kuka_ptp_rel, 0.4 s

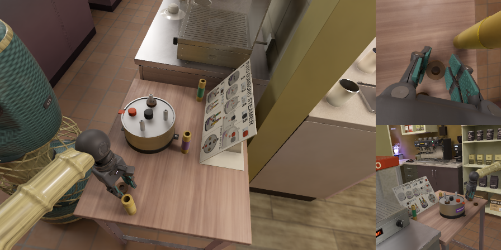R joints 122 70 62 137 83 86 96, 557 -322 39, 24 -15 -96, -52 -86 0, 40. Torso joints 461. Camera 710 -580 756, 7 61 -79, 100 1 10

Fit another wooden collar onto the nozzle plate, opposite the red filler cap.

PTP_REL {A1 5.20, A2 -4.54, A3 4.28, A4 0.58, A5 8.76, A6 1.78, A7 -1.51}
GRIP(30.1)
